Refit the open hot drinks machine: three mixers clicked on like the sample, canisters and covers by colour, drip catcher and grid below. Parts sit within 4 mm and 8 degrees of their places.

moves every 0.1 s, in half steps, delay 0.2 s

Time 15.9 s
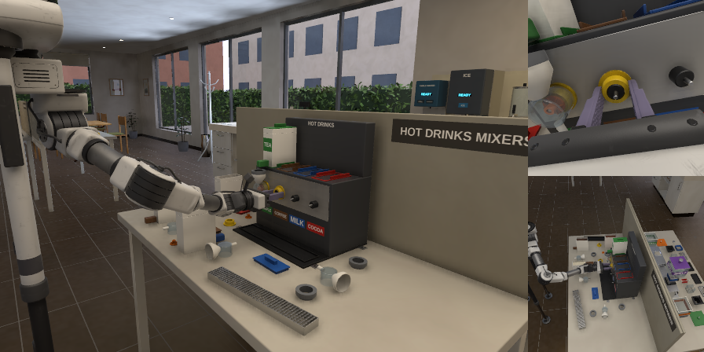C512 R513582560580498560560500420037e435550447

R497500499500500500513
R500500500
hold
hold
hold
hold
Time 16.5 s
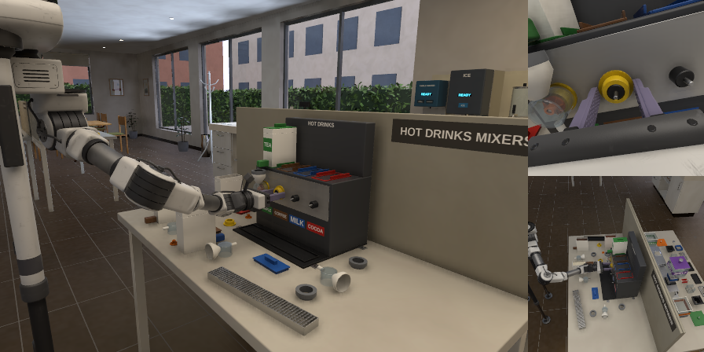C512 R513582560580498560560500420050e435550447

hold
R480500485
R460500468498500501500e480486463
R442494448486500509500e481444447
R433488439472500520486e489386439
R432490446462502531500e507342468
R438494463454504537500e520324504
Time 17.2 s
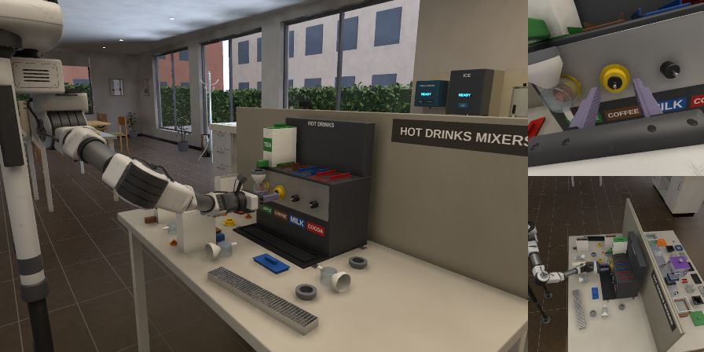C512 R503581552580506560560498420050e432538437

R438502496450504544500e535318554
R435508526450506548500
R435512559455508546500e548368634
R439520586461508543500e550454629
R443530604466508540500e552508628
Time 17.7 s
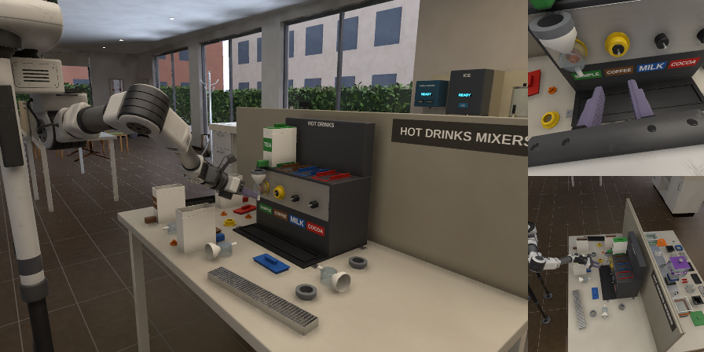C512 R487582548571553547561487422036e438501446

R447534612471506538500e544516641
R449536617475506536500e534516646
R452534618478506533500e523526642
R454536617481506531500e512540638
R455540614484506532500e503550627
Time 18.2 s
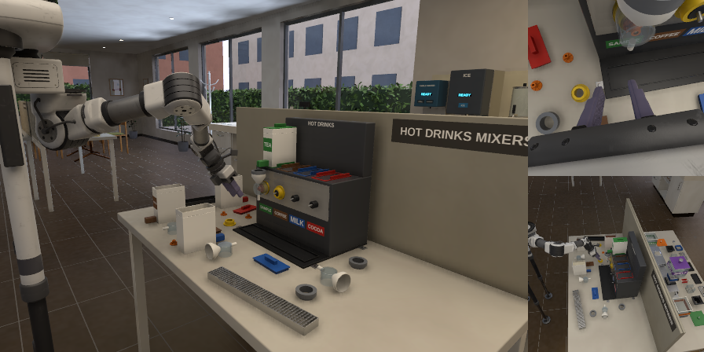C512 R471591577545587519562485423036e451499490

R455542614487506533500e493562625
R455544614488506535500e481566624
R455550610488504535500
R459554599489502534500
R468554573493502528500
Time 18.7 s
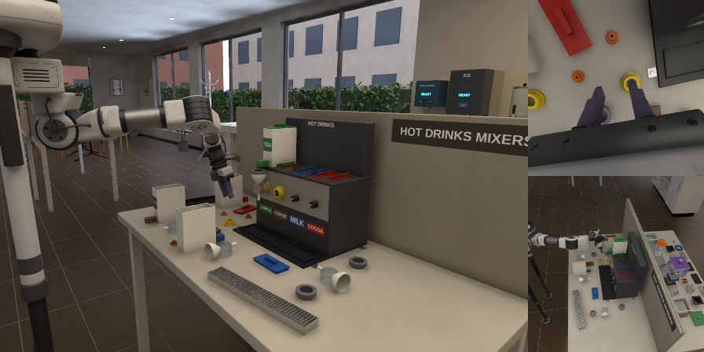C512 R460601604520598505561491422036e449512518

R482550542499502516500
R495532518501502506500
hold
hold
hold
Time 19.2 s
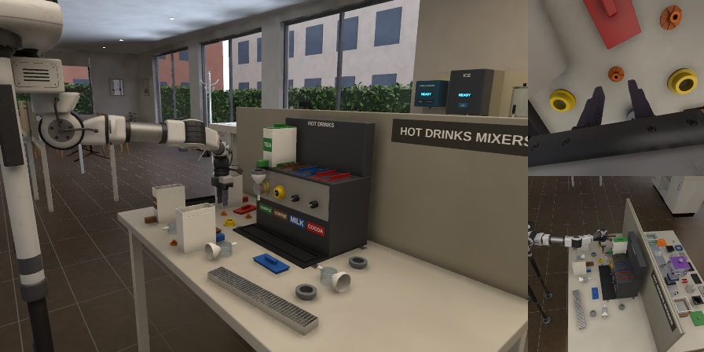C512 R453614621498600498561500421036e441528538

hold
R504530500e494510507
R504556500500498500464
R502552499
R503530501
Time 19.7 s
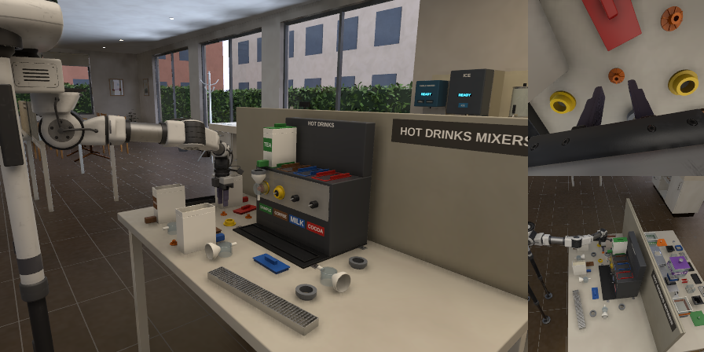C512 R453616621499600499561500421036e440529538

R502512499
R500504500
hold
hold
hold
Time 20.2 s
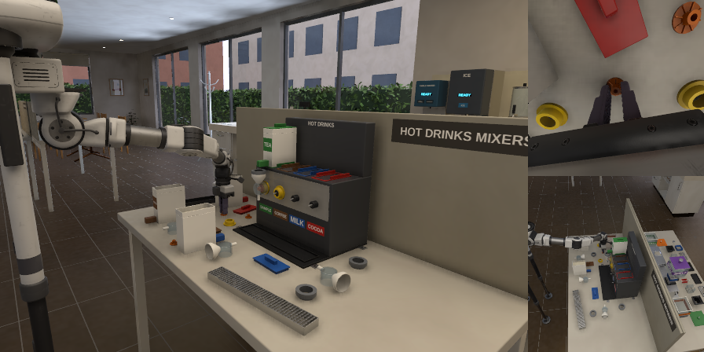C512 R454624621498600499562500421012e439534539

hold
R499476498
R502448495500500496500
R514418478503500483500e529432464
R521402457505498473500
R532402436509494463500
